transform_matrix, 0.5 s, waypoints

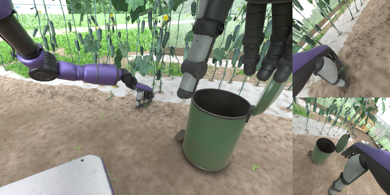R 584 -37 581, 0 0 -100, 100 0 0, 168, tips 26 -19 216, 37 182 218, 7 183 219, -22 184 213, -49 181 180. L 799 711 8, 1 -1 -100, -98 -21 -1, 18, tips 29 -51 195, 29 -115 198, 11 -77 123, -17 -71 110, -38 -70 100. Camera 318 -197 688, 41 76 -51, 88 -48 0
right matrix: -0.002 1.000 0.000 0.584 1.000 0.002 -0.001 -0.037 -0.001 0.000 -1.000 0.581; gripper: 0.168; thumb: 0.026 -0.019 0.216; index: 0.037 0.182 0.218; middle: 0.007 0.183 0.219; ring: -0.022 0.184 0.213; little: -0.049 0.181 0.180
left matrix: 0.213 -0.977 0.011 0.799 -0.977 -0.213 -0.009 0.711 0.011 -0.009 -1.000 0.008; gripper: 0.018; thumb: 0.029 -0.051 0.195; index: 0.029 -0.115 0.198; middle: 0.011 -0.077 0.123; ring: -0.017 -0.071 0.110; little: -0.038 -0.070 0.100

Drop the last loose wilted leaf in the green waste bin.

right matrix: -0.002 1.000 0.002 0.584 1.000 0.002 0.000 -0.037 0.000 0.002 -1.000 0.581; thumb: 0.026 -0.018 0.216
left matrix: 0.538 -0.843 0.010 0.789 -0.843 -0.538 0.005 0.702 0.002 -0.011 -1.000 0.006; gripper: 0.017; thumb: 0.029 -0.052 0.195; index: 0.029 -0.115 0.197; middle: 0.011 -0.076 0.124; ring: -0.017 -0.072 0.110; little: -0.036 -0.070 0.099
